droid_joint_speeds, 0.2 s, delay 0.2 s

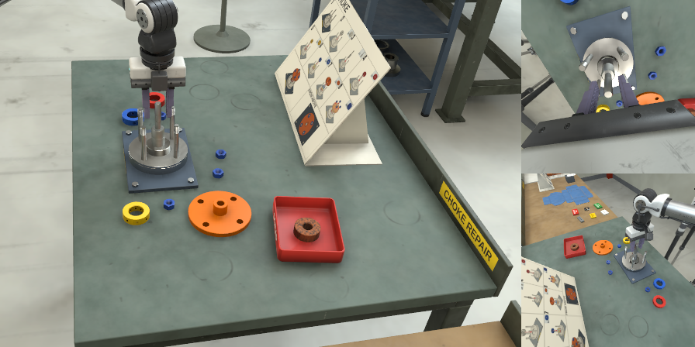R joints -41 98 85 113 81 91 30, 675 -126 135, 0 0 -100, 98 -22 0, 36. Torso joints 662. Base. Camera 323 -1219 896, 39 68 -62, 90 -43 10

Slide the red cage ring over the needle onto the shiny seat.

[-0.61, -0.14, -0.13, 0.01, -0.08, -0.11, 0.02, 0.38, 0.000, 0.000, 0.000, 0.00]
